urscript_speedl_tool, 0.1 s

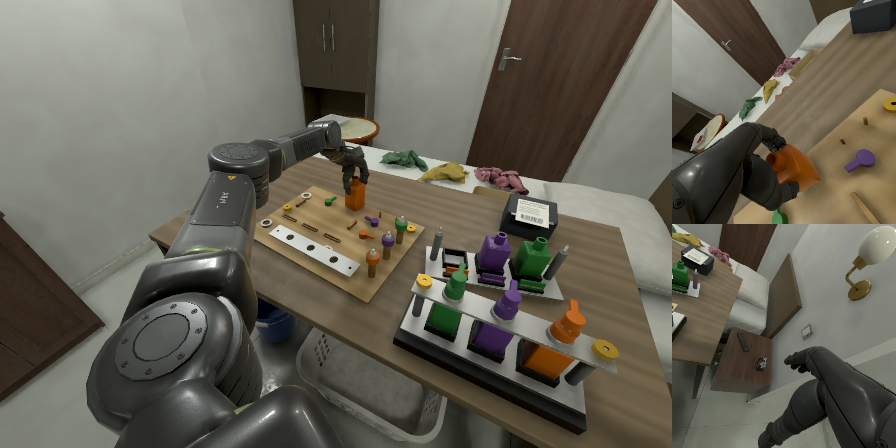R 483 206 -149, 0 100 0, 81 0 59, 96, tips 15 -12 123, 21 106 124, 4 106 125, -13 107 122, -28 104 102. L 44 459 759, 0 100 -1, -69 -1 -72, 42, tips 15 -20 124, 23 -77 125, 6 -77 125, -9 -41 57, -21 -40 52. Base. Head 54 37. Camera 1397, -2 62 78, 100 3 0

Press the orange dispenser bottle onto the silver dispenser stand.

speedl(in_tool([0.003, 0.001, -0.001, 0.00, 0.00, 0.00]), a=5) # right
rq_move(0) # right
set_thumb([0.000, 0.000, 0.000]) # right
set_index([0.000, 0.000, 0.000]) # right
set_middle([0.000, 0.000, 0.000]) # right
set_ring([0.000, 0.000, 0.000]) # right
set_little([0.000, 0.000, 0.000]) # right
speedl(in_tool([0.128, 0.015, -0.100, -0.05, 0.07, -0.17]), a=5) # left
rq_move(183) # left
set_thumb([0.000, 0.000, 0.000]) # left
set_index([0.000, 0.000, 0.000]) # left
set_middle([0.000, 0.000, 0.000]) # left
set_ring([0.000, 0.000, 0.000]) # left
set_little([0.000, 0.000, 0.000]) # left
set_base([0.000, 0.000, 0.00])
set_head([0.00, 0.00])
